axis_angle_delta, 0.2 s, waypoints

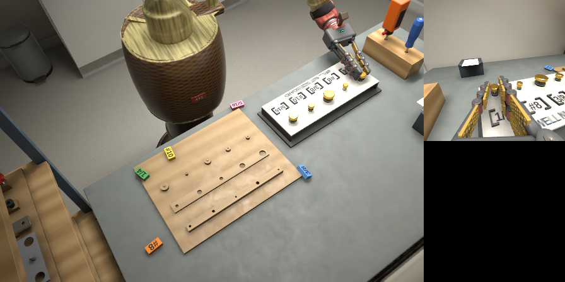R 467 482 75, 97 -14 -20, -14 -99 0, 22. Base. Camera 1026 -256 891, -55 19 -81, 45 89 -9

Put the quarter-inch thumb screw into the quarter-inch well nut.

position: 0.0 0.0 0.1; rotation: 0.74 -0.56 0.39 0.4; gripper: 3.1
base: 0.0 0.1 0.0
